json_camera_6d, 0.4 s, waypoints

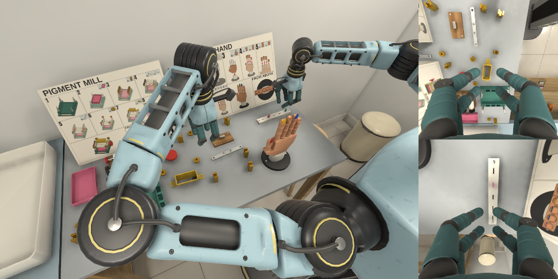R 319 -159 850, 3 62 78, -39 -71 58, 14, tips 18 -15 131, 19 15 131, -19 15 131, -19 -15 131. L -16 -15 571, 5 62 79, 38 72 -58, 25, tips 18 21 131, 19 -21 131, -19 -21 131, -19 21 131. Base. Camera 676, -3 -62 -79
{"right": {"position": [0.319, -0.159, 0.850], "rotation": [-0.919, 0.324, -0.224, -0.393, -0.711, 0.583], "gripper": 0.014, "thumb": [0.018, -0.015, 0.131], "index": [0.019, 0.015, 0.131], "middle": [-0.019, 0.015, 0.131], "ring": [-0.019, -0.015, 0.131]}, "left": {"position": [-0.016, -0.015, 0.571], "rotation": [0.923, -0.327, 0.201, 0.381, 0.716, -0.584], "gripper": 0.025, "thumb": [0.018, 0.021, 0.131], "index": [0.019, -0.021, 0.131], "middle": [-0.019, -0.021, 0.131], "ring": [-0.019, 0.021, 0.131]}, "base": [0.000, 0.000, 0.000]}

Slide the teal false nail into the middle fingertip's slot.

{"right": {"position": [0.330, -0.151, 0.890], "rotation": [-0.919, 0.329, -0.217, -0.392, -0.714, 0.579], "gripper": 0.014, "thumb": [0.018, -0.015, 0.131], "index": [0.019, 0.016, 0.131], "middle": [-0.019, 0.015, 0.131], "ring": [-0.019, -0.015, 0.131]}, "left": {"position": [-0.016, -0.015, 0.571], "rotation": [0.923, -0.327, 0.201, 0.381, 0.716, -0.585], "gripper": 0.025, "thumb": [0.019, 0.021, 0.131], "index": [0.019, -0.021, 0.131], "middle": [-0.019, -0.021, 0.132], "ring": [-0.019, 0.021, 0.131]}, "base": [0.000, 0.000, 0.000]}
